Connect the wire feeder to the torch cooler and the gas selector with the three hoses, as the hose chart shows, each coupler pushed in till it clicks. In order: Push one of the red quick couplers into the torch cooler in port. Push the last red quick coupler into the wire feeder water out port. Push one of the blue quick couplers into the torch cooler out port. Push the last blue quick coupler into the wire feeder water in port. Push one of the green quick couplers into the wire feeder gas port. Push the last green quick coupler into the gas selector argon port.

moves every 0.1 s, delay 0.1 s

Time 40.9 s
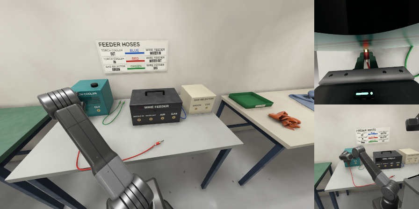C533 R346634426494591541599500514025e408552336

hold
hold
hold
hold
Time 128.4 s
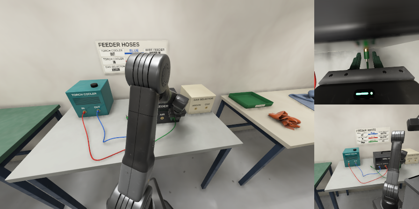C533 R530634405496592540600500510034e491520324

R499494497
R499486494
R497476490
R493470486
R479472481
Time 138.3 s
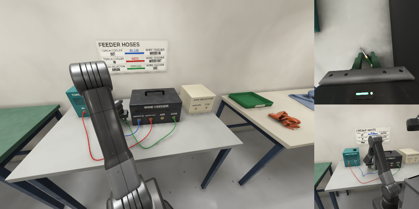C533 R427647419496591542600500510026e446527334

R500501499500500500527
hold
hold
hold
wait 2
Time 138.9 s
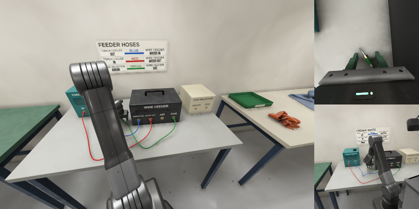C533 R428647419496591542600500510052e446527334

hold
hold
R500501496
R502501492500499500500
R503501488
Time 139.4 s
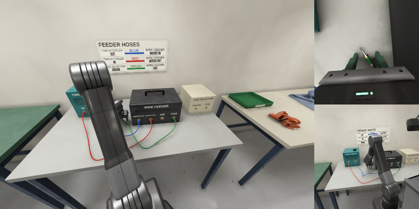C533 R428647418496591542600500510053e446527333

R504501488499499500500
R503501491499499500460
R502501495499500500460
R501501497499500500460
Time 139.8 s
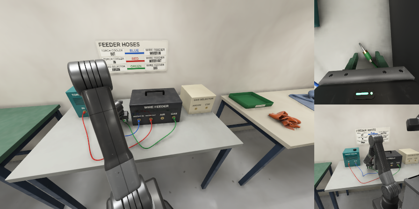C533 R429647415495590542599500512053e447526331

hold
R500501499500500500470
hold
hold
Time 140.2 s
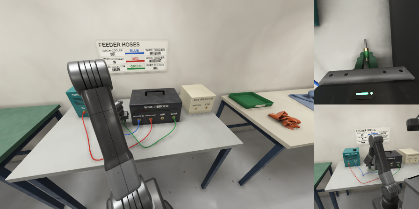C533 R429647415495591542599500512015e447526331

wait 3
R501496500
R501490500
R500479500
R500471499
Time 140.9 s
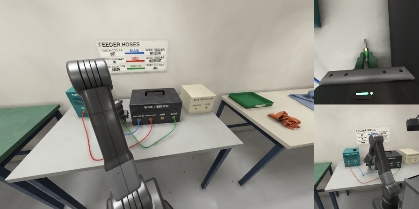C533 R429645415495591542599500512015e448525330

R500467499
R500468500
R500477500
R501486499
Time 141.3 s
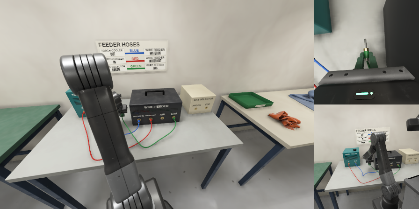C533 R429631415495591542599500512015e452520322

R501493499
hold
hold
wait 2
R500494496
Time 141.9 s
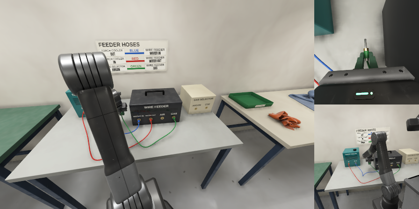C533 R429629415495591542599500512015e453519320

R499487492
R499475486499500500500
R500465480
R503458476498500500500
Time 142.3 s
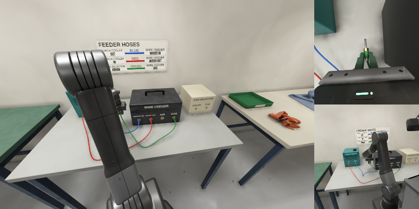C533 R428623412495591541599500512015e455517315

R507455474497500500500
R515455475497500499500
R523457477496500499500
R531460481496500499500
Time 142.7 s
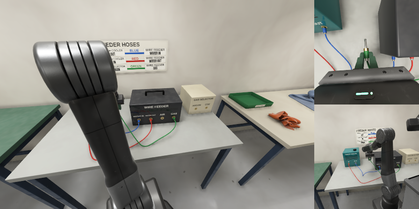C533 R431604401495592539599500512015e463512300

R538464484495500499500
R544471487495500499500
R548476491495500499500
R551481495496500499500
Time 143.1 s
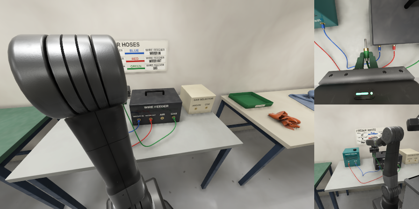C533 R447589394496594533599500512015e471511288

R552484498496500499500
R553487499496500499500
R554490500497500499500
R555492501
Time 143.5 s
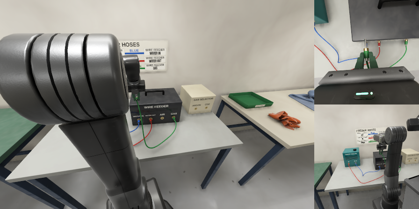C533 R469581392496596527599501513015e473510285

R555494502499501499500
R556495503
R555497504
R555499504501500499500
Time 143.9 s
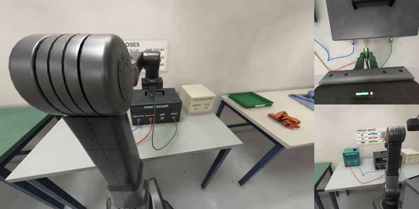C533 R493578392496597526599501513015e474510288

R555502504
R555504505502500500500
R554506506503500500500
R553508506504500500500
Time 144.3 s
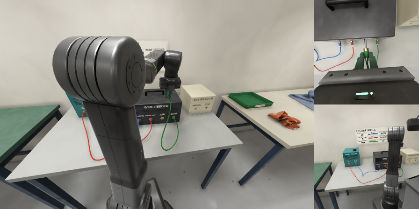C533 R516579394496596527599501513015e477511296

R552510507504500500500
R551513508505500500500
R550516509505500500500
R548519511504500500500
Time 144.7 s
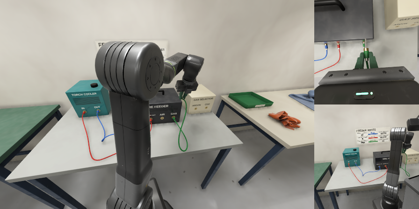C533 R540583397495594534599501514015e485513305

R546522513504500500500
R541527516503500500500
R536531518503500499500
R527533521503500499500
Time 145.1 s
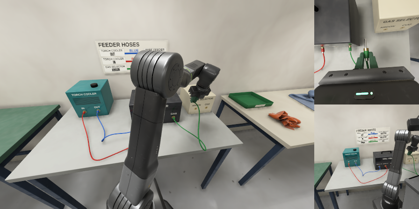C533 R560594403494592538599501514015e498519317

R518532520
R509525516
R503517510
R500509506
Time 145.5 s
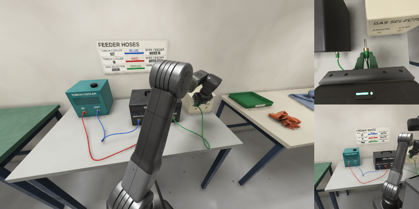C533 R569608411494591541599500514015e507526327

R500505503
R500502501
R500501500
R499500500
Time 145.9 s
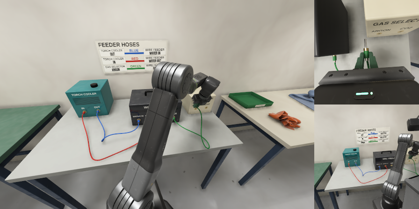C533 R570611413494591541599500514015e508527329

R499500500
hold
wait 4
R498499499
hold
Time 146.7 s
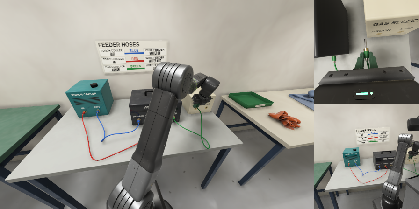C533 R570611413494591541599500514015e508527329

hold
hold
R503504501
R507511502
